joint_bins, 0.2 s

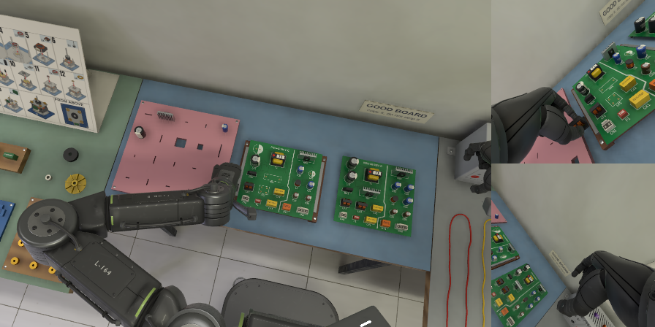R joints 153 59 -122 121 103 -69 44, 439 -199 357, 0 0 -100, 97 26 0, 29, tips 13 10 104, 12 68 105, 6 37 63, -8 34 56, -18 32 50. L joints 95 74 -115 143 37 -68 82, 400 233 75, -1 0 -100, -100 -1 1, 5, tips 13 -27 104, 13 -52 105, 6 -37 56, -8 -33 50, -18 -33 46. Torso joints 669. Base. Camera 152 145 1009, 31 7 -95, 22 -98 0

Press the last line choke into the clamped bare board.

129 128 129 127 129 127 128 93 128 128 128 128 128 128 128 128 128 128 128 128 128 128 128 129 97 130 122 132 115 149 0 128 126 127 128 130 127 128 128 127 128 127 127 127 128 127 126 128 128 128
